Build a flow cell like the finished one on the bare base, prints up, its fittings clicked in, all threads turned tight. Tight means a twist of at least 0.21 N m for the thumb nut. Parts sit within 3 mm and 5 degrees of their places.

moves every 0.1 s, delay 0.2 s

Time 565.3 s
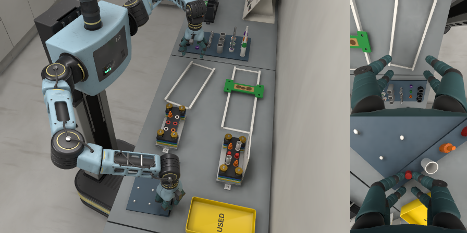C549 R499770388500600500575500566011t518486631i519513631m481513631r481487631e425694391 L526736559500600500403500523067t519541631i519459631m481459631r481541631e487693624

hold
hold
hold
R499487501500498500500m500499499
R499473502500496500500
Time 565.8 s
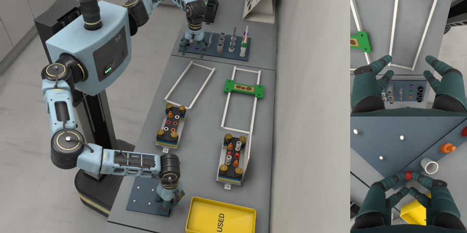C549 R499770388500600500575500566009t518487631i519512631m481507629r481493629e425694391 L526736559500600500403500523067t519541631i519459631m481459631r481541631e487693624

R499457506500490500500e496481497
R499450513500485500500
R499453523500481500500
R500462534500479501500
R500476547500478501500
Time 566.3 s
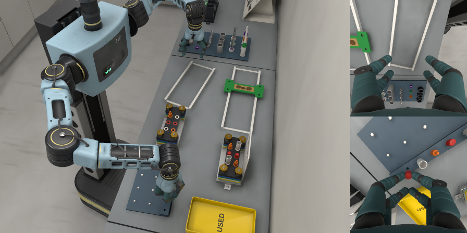C549 R500757391501600500567499575009t518487631i519512631m481507629r481493629e424689390 L526736559500600500403500523067t519541631i519459631m481459631r481541631e487693624

R501487557500479501500
R501495564500479500500
R500500566501480500500
R500502567501480500500e523499508
R500502566501481500500e526498510
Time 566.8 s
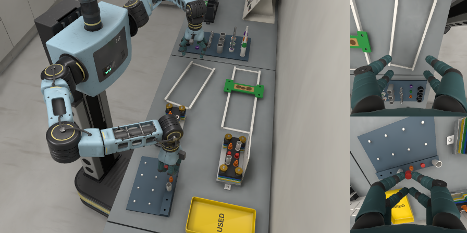C549 R500749412500600499541501591009t518487631i519512631m481507629r481493629e426686391 L526736559500600500403500523067t519541631i519459631m481459631r481541631e487693624

R500502566501481500500e530499513
R500503566501481500500e534500517
R500502566501481500500
R501502566500481500500
R500502566500481500500
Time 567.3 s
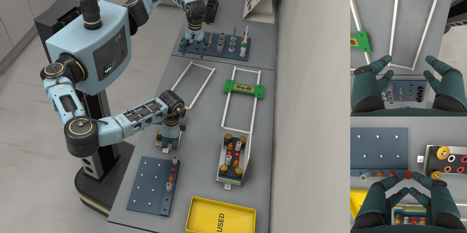C549 R501750440500600500514500599009t518487631i519512631m481507629r481493629e437685395 L526737559500600500403500523067t519541631i519459631m481459631r481541631e487692624

R500502565501481500500
R500502562501482500500
R500503556501483500500e532501532
R499507543501486500500
R499511529501488499500
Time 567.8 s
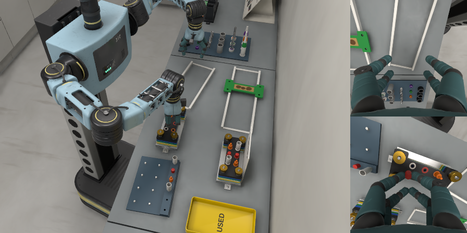C549 R501751467500600499487501599009t518487631i519512631m481507629r481493629e453686406 L526737559500600500403500523067t519541631i519459631m481459631r481541631e487692624

R499515515501491499500
R499515505501494499500
R498511501
R498506499500499500500
hold
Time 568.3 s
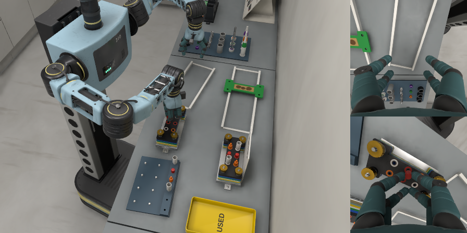C549 R501756477500600500472500596009t518487631i519512631m481507629r481493629e460688414 L526736559500600500403500523067t519541631i519459631m481459631r481541631e487693624

hold
R499499500
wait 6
R499501499
R499502499
R499503499
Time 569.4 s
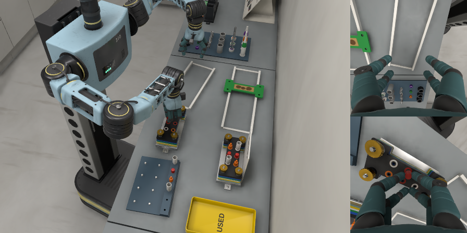C549 R501757477500600500472500596009t518487631i519512631m481507629r481493629e460689414 L526737559500600500403500523067t519541631i519459631m481459631r481541631e487693624

R499504499
R498504500
R498503500
R498502500
hold
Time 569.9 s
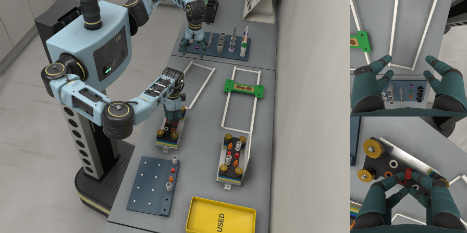C549 R502758477500600500472500596009t518487631i519512631m481507629r481493629e460690414 L526737559500600500403500523067t519541631i519459631m481459631r481541631e487693624

hold
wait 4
R499499499
hold
hold
R498502499t500514493i500478489m500485492r500515492
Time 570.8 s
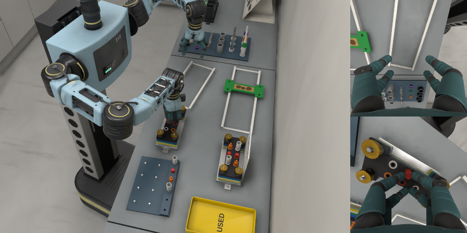C549 R501759477500600500472500596009t518487631i519512631m481507629r481493629e460690414 L526737559500600500403500523067t519541631i519459631m481459631r481541631e487693624

R499504499t500526484i500462473m500469477r500531477
R499507499t501535473i500452453m500459459r500541458
R499510500t501534475i500452452
R498511499
R498514499t500532477
